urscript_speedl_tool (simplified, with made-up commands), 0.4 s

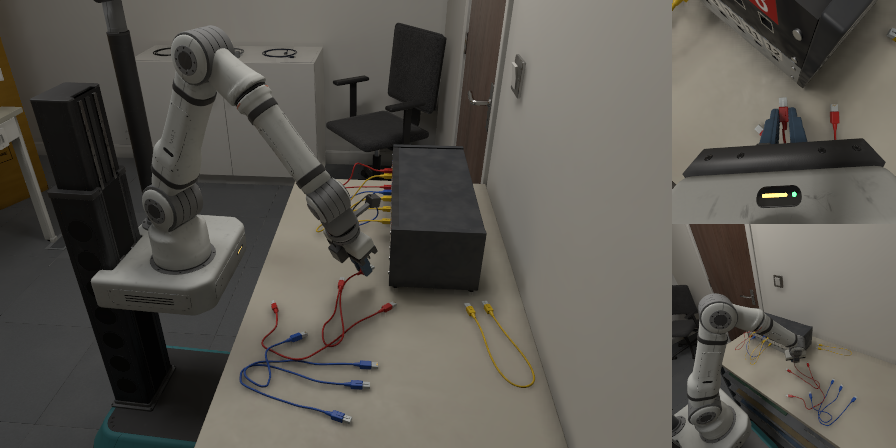R 53 687 969, 33 91 27, 63 0 -78, 12. Base. Camera 745, -1 51 86, 100 1 0

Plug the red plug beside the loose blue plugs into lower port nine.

speedl(in_tool([0.124, -0.201, 0.078, -0.36, -0.02, 0.76]), a=5)
rq_move(255)
set_base([0.000, 0.000, 0.000])
